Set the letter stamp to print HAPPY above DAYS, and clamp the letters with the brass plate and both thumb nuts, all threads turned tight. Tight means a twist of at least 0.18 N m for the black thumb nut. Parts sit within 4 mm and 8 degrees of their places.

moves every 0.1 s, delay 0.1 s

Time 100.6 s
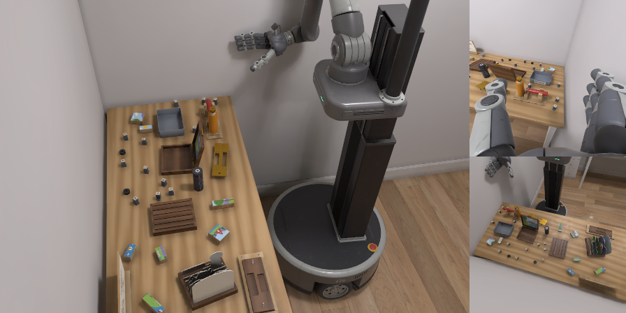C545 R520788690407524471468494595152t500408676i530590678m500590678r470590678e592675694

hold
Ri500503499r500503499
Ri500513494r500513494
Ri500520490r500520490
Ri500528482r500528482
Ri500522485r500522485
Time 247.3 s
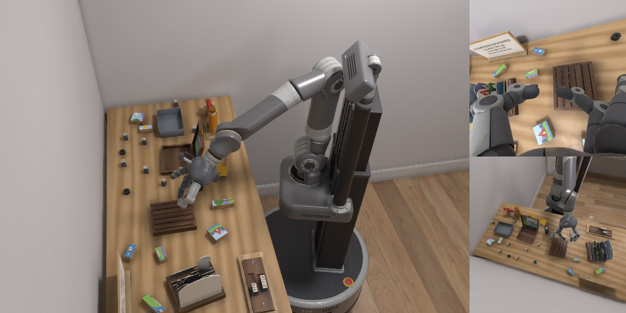C545 R457821519439571466490536593028t500473658i530625657m500524661r470624657e585738581

R459497546491520501500
R462498548491520501500
R464499550492520501500
R467501552492519501500
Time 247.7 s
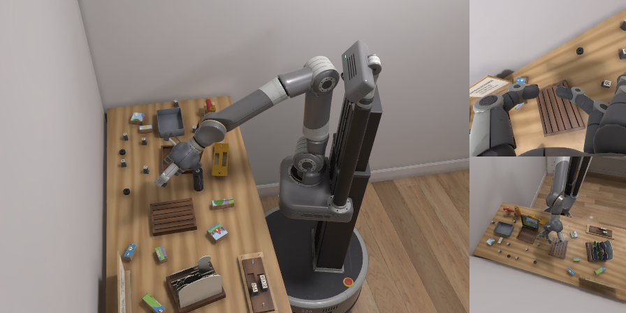C545 R439819540430567476517548586028t500473658i530625657m500524661r470624657e577738582

R469502553492519500500
R472503555492519499500
R474504556492519499500
R477505558491520499500
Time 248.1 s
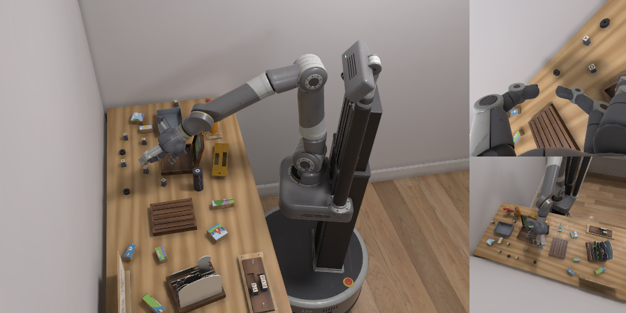C545 R425820564426566489540558571028t500473658i530625657m500524661r470624657e568738585

R479505558491519498500
R482505559492518497500
R484506560493517494500
R486506559495514487500
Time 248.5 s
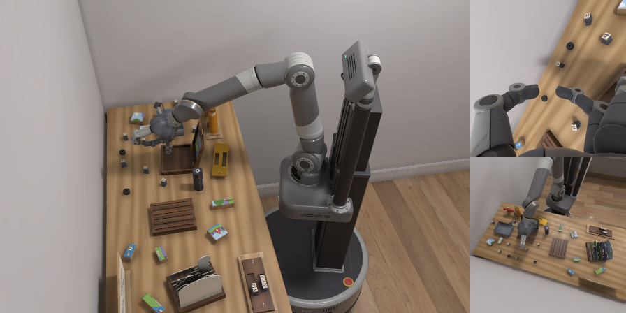C545 R416823590427569501560564548028t500473658i530625657m500524661r470624657e560740590

R488507557496511481500
R491507545495508479500
R493506533494507478500e458520523
R495506526493508478500
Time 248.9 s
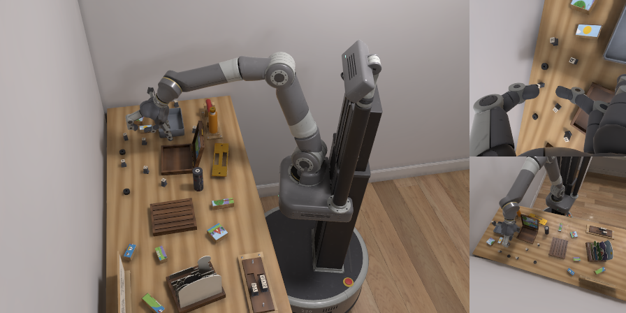C545 R412826613450586504582546533028t500473658i530625657m500524661r470625657e545745598

R496508522491510479500
R496508516491511480500
R497509512492510482500
R497510510494508483500
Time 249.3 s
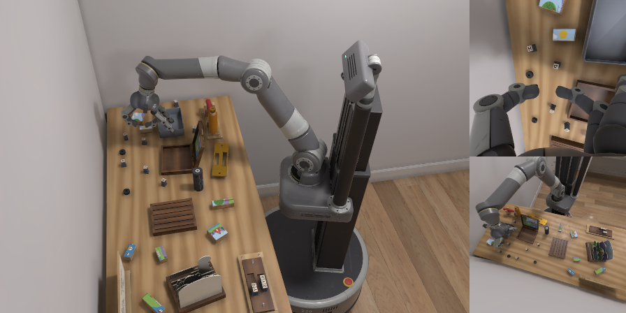C545 R411829622479598498597521514028t500473658i530625657m500524661r470625657e525757607

R498511509494507484500
R498517507495505485500
R498523506496503487500
R498522502497502492500
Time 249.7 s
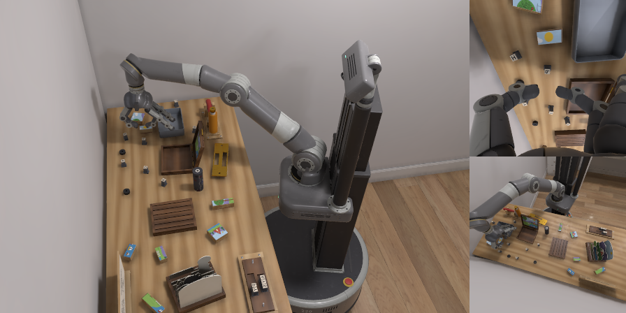C545 R411836626502600490600498504028t500473658i530625657m500524661r470625657e507775610

R500517500
R502509500500500499500
R500505500
R499504500500500500500
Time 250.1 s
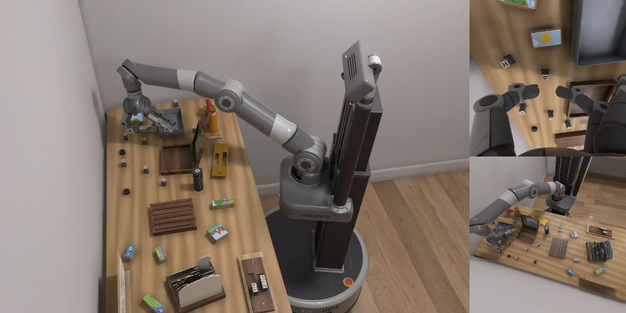C545 R411842626507599488600493502028t500473658i530625657m500524661r470625657e501783611

R500502500
R501501500
R500501500
hold
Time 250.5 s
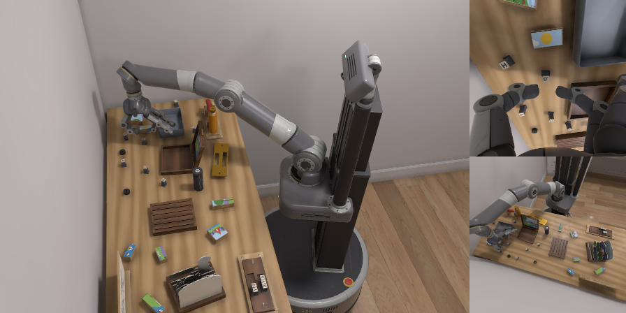C545 R410843626507599488600493502028t500473658i530625657m500524661r470625657e501783611

hold
R500507500500499500500t500503500m500497500
R500515500t500502499i500499501m500497498r500499501
R500518501499499500500t500505498i500495505m500491496r500495505
R500516501t500501499i500500501m500497499r500500501
